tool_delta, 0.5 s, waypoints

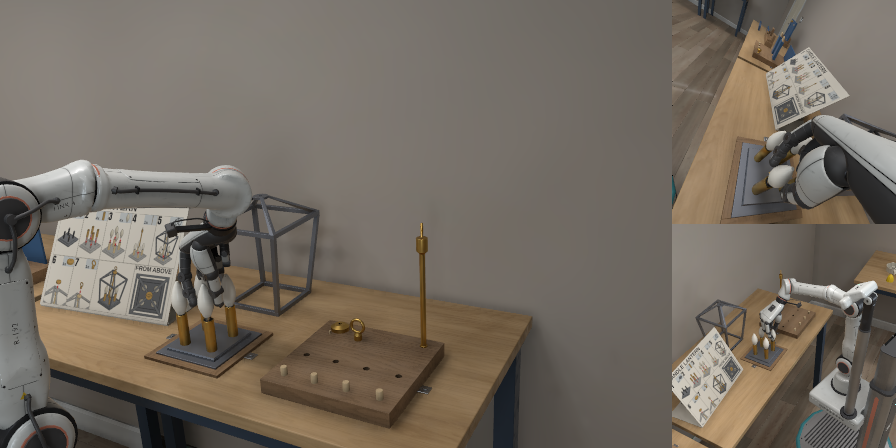R -313 567 1280, 0 100 -1, -55 1 83, 5, tips 0 47 176, 43 83 178, 10 63 96, -14 59 87, -31 58 78. Base. Camera 680, -2 31 95, 100 6 0

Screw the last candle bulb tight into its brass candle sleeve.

R500500500500500501496t515509499i490491497m500500500r500500501l500500501 B500500500
